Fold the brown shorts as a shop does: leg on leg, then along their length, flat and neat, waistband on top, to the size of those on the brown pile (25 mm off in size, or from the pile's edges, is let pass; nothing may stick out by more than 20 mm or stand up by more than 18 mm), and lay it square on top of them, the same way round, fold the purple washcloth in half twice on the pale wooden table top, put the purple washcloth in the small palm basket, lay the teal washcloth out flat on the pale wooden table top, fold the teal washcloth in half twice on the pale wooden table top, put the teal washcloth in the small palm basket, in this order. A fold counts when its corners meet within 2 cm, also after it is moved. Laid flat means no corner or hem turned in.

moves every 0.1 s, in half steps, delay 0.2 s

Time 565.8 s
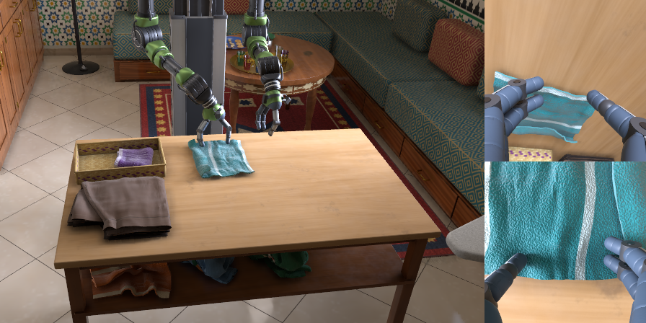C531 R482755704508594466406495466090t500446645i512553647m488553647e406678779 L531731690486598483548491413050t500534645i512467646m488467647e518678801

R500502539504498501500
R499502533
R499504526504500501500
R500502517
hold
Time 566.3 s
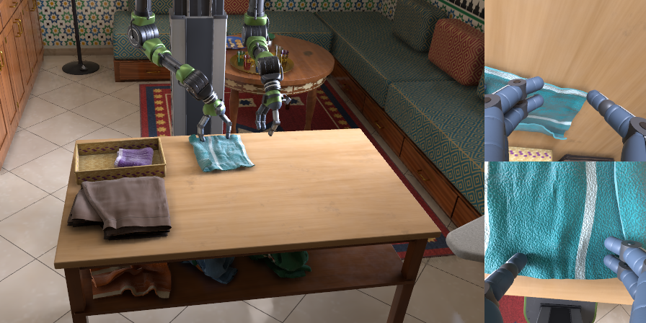C531 R482755714507595469406496465090t500446646i512553647m488553647e402677782 L531731690486598483548491413050t500534645i512467646m488467647e518678801

Rt500499500
hold
hold
R500490500t500490500i500509500m500509500 Lt500509500i500491500m500491500
R498478499t500479499i500516500m500520499 Lt500517500i500483500m500483500
R497470498i500515500m500518499 Lt500524500i500476500m500475500
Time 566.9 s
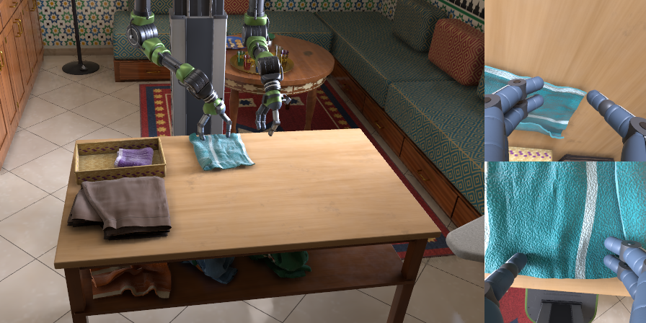C531 R482755716507595470406496465091t500446646i512553647m488553647e401677782 L531731690486598483548491413050t500534645i512467646m488467647e518678801

R496470495498498499500t500490499i500511499m500511499 Lt500527500i500473500m500473500
R494474491499490502500t500499500i500505500m500502500 Lt500521501i500476500m500475500
R493480485499480502500 Lt500515500
R492484480499474502500 L498502503500500503500t500508499i500492499m500492499
R491486479499470502500 L495506504500502503500
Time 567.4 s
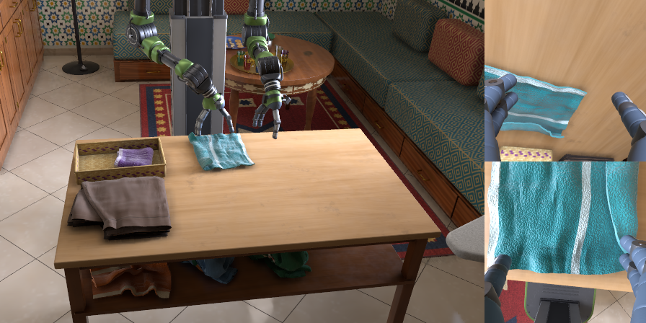C531 R481748714508595470408496462126t500427645i512571646m488572646e400677783 L531731690486598483548491413117t500567646i512433647m488432647e518678801

R489488478498468503500 L491508506500504503500t500502500i500499500
R490488476498466503500 L490510508500504503500
R491488474498464503500 L488510506502504504500
R492488473498464503500 L487512508502504504500
R493488471498462503500 L484514506501506506500
